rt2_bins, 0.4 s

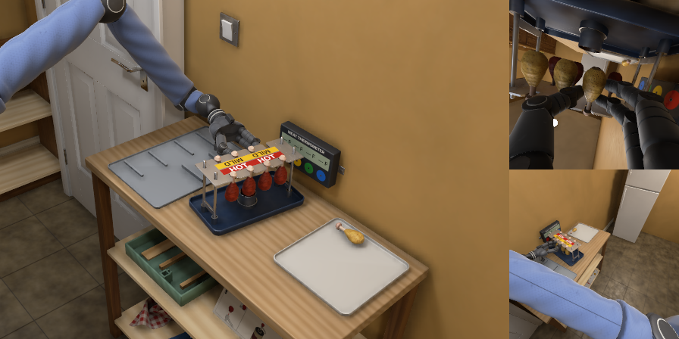R 241 -1004 123, -91 -38 -14, 41 -89 -19, 24, tips 0 -28 176, 15 26 178, -15 13 178. Base. Camera -1176 -783 1103, 80 -14 -58, -12 -99 6

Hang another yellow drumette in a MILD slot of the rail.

0 129 129 127 128 128 128 204 128 119 130 128 136 130 128 134 129 128 128 128
